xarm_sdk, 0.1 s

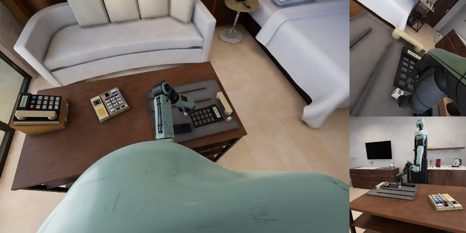R 529 -257 866, -1 -4 -100, -26 -96 4, 18, tips 20 30 149, 20 83 150, 8 52 89, -13 49 79. Base. Head -20 60. Camera 92 -23 1646, 46 -17 -87, -35 -94 0
arm.set_servo_cartesian([528.7, -257.0, 865.9, 177.4, 0.0, -15.2])
arm.set_gripper_position(136)
arm.move_thumb(19.5, 30.0, 149.0)
arm.move_index(20.1, 82.9, 150.0)
arm.move_middle(8.4, 52.1, 89.0)
arm.move_ring(-13.4, 48.5, 79.4)
base.move(0.0, 0.0, 0.0)
head.move(-20.2, 60.4)

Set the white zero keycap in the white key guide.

arm.set_servo_cartesian([529.2, -257.2, 861.2, 177.4, 0.0, -15.1])
arm.set_gripper_position(131)
arm.move_thumb(19.6, 31.5, 149.0)
arm.move_index(20.1, 82.4, 149.2)
arm.move_middle(8.3, 52.3, 89.3)
arm.move_ring(-13.4, 48.5, 79.5)
